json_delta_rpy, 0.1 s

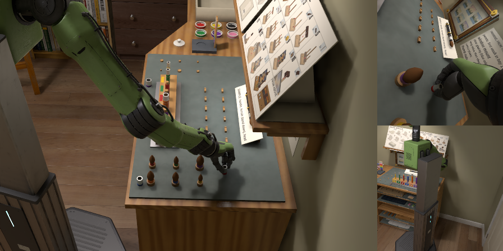R 220 -612 859, -11 -32 -94, 95 -31 0, 11, tips 15 34 124, 23 59 125, 7 60 125, -10 40 61. Base. Camera -717 -719 1972, 69 18 -70, 29 -96 4

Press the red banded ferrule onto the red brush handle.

{"arm": {"position": {"x": 0.5, "y": 0.1, "z": 1.4}, "rotation": {"roll": 0.0, "pitch": 0.0, "yaw": 0.3}, "grip": 0.00, "ring": {"ring_x": 0.0, "ring_y": 0.5, "ring_z": -1.3}}}
